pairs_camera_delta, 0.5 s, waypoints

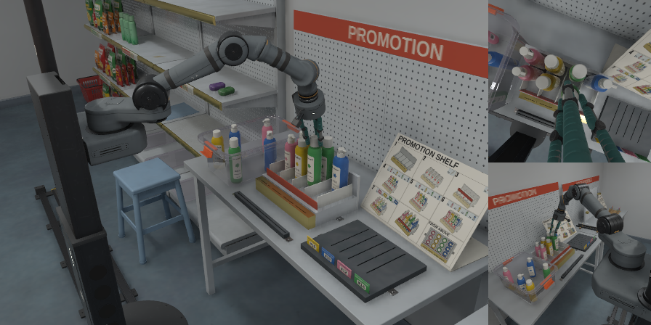R 252 -83 1682, 21 66 72, 97 -24 -6, 37. Base. Camera 944, -5 -89 -45

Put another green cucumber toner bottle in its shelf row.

position x=+4 y=+17 z=+12 rotation rx=+0.1 ry=-0.1 rz=-0.2 grip=-37 | base forward=+0 left=+0 turn_left=+0.0
